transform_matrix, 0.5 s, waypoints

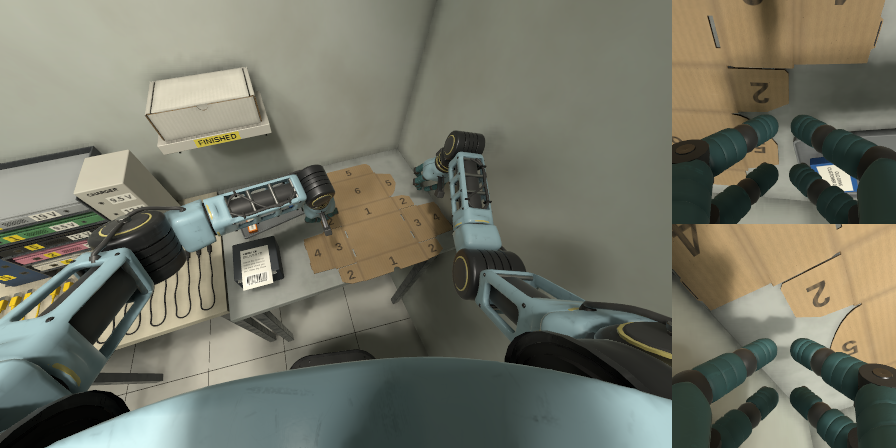R 616 -354 897, 35 2 -94, 22 97 10, 8, tips 19 -12 131, 19 12 131, -19 12 131, -19 -12 131. L 537 -11 896, 36 -3 -93, -18 98 -9, 7, tips 19 12 131, 19 -11 131, -19 -11 131, -19 12 131. Base. Head -7 57. Camera 124 -9 1479, 53 -6 -84, -12 -99 0
right matrix: -0.909 0.224 0.350 0.616 0.246 0.969 0.018 -0.354 -0.335 0.103 -0.937 0.897; gripper: 0.008; thumb: 0.019 -0.012 0.131; index: 0.019 0.012 0.131; middle: -0.019 0.012 0.131; ring: -0.019 -0.012 0.131
left matrix: -0.918 -0.176 0.355 0.537 -0.198 0.980 -0.025 -0.011 -0.344 -0.094 -0.934 0.896; gripper: 0.007; thumb: 0.019 0.012 0.131; index: 0.019 -0.011 0.131; middle: -0.019 -0.011 0.131; ring: -0.019 0.012 0.131
base: 0.000 0.000 0.000
head: -0.117 1.001

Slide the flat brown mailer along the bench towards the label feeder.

right matrix: -0.910 0.224 0.350 0.625 0.246 0.969 0.019 -0.352 -0.335 0.103 -0.937 0.838; gripper: 0.007; thumb: 0.019 -0.012 0.132
left matrix: -0.918 -0.176 0.355 0.547 -0.198 0.980 -0.025 -0.009 -0.344 -0.093 -0.934 0.837; index: 0.019 -0.012 0.131; middle: -0.019 -0.013 0.131; ring: -0.019 0.013 0.131
